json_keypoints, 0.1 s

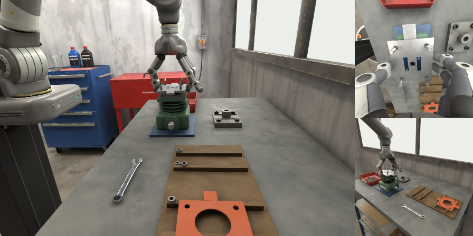R 564 38 162, 0 0 -100, 98 -18 0, 94, tips 0 -62 176, 30 52 178, 0 55 178, -30 102 174. Camera 608 -696 308, -4 94 -35, 100 3 -5
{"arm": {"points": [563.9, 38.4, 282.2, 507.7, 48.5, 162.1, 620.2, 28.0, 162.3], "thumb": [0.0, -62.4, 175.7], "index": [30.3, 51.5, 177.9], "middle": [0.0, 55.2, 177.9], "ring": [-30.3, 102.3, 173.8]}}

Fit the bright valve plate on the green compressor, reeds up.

{"arm": {"points": [563.3, 38.3, 280.1, 514.4, 47.3, 160.0, 612.5, 29.4, 160.2], "thumb": [0.0, -33.8, 173.1], "index": [30.3, 28.3, 174.8], "middle": [0.0, 30.6, 174.8], "ring": [-30.3, 108.8, 169.3]}}
